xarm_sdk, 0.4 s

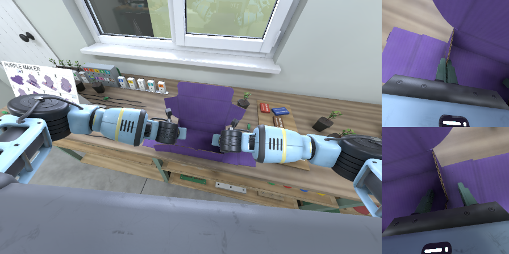R 505 -123 19, 51 -7 -86, -13 -99 0, 60. L 527 108 43, 58 0 -81, -1 -100 0, 2. Base. Head 5 52. Camera 159 6 563, 62 5 -78, 9 -100 0
right.set_servo_cartesian([504.8, -122.9, 18.7, 179.8, -31.0, -7.6])
right.set_gripper_position(460)
left.set_servo_cartesian([526.9, 108.0, 43.2, -179.7, -35.8, -0.9])
left.set_gripper_position(15)
base.move(0.0, 0.0, 0.0)
head.move(4.9, 51.6)

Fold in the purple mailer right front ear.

right.set_servo_cartesian([507.0, -124.4, 7.3, 179.5, -31.7, -7.3])
left.set_servo_cartesian([528.9, 107.5, 45.0, -179.3, -32.5, -1.0])
left.set_gripper_position(0)
base.move(0.1, -0.1, 0.0)
